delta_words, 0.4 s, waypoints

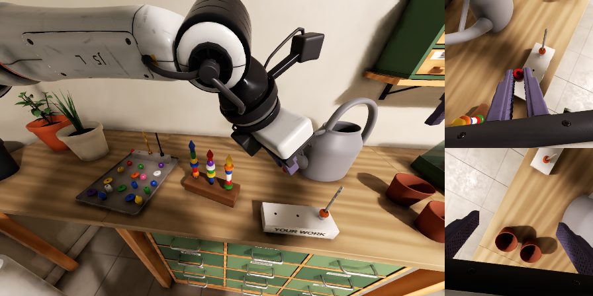R 418 114 192, 0 100 0, -24 0 97, 128. L 134 206 235, 54 79 29, 46 0 -89, 16. Base. Head 6 35. Camera 441, 0 57 82, 100 0 0

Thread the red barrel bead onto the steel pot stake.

R right 0 L right 87 down 21 near 25 cw 7 close 16 B500500500
